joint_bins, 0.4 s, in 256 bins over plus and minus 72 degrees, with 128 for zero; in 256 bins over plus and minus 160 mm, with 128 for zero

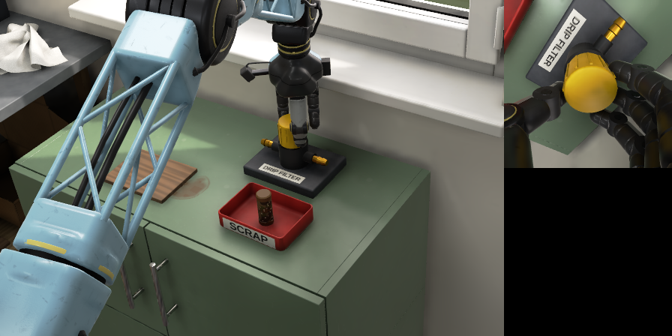R joints -12 61 6 59 -4 56 -18, 925 240 908, 6 5 -100, 81 58 8, 39, tips 0 -31 175, 30 30 178, 0 31 178, -30 14 174. Torso joints 530. Camera -160 -536 1815, 61 51 -60, 58 -81 -9

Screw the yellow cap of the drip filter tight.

118 126 112 133 140 126 189 40 128 128 128 128 128 128 128 128 128 128 128 128 128
